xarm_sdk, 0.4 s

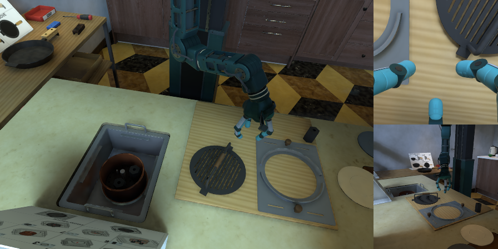R 228 303 861, 1 -1 -100, -27 -96 1, 55, tips 0 -36 153, 31 18 153, -31 18 153. Base. Camera 813 238 1465, -65 -18 -73, -32 95 5
arm.set_servo_cartesian([228.3, 302.6, 861.2, 179.5, -0.5, -15.7])
arm.set_gripper_position(315)
arm.move_thumb(0.0, -35.8, 152.8)
arm.move_index(30.9, 17.8, 152.5)
arm.move_middle(-30.8, 17.8, 152.8)
base.move(0.0, 0.0, 0.0)

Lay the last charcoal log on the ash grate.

arm.set_servo_cartesian([181.3, 392.7, 862.7, 179.9, 0.0, -3.5])
arm.set_gripper_position(316)
arm.move_index(31.7, 18.1, 152.7)
arm.move_middle(-31.4, 18.1, 152.8)
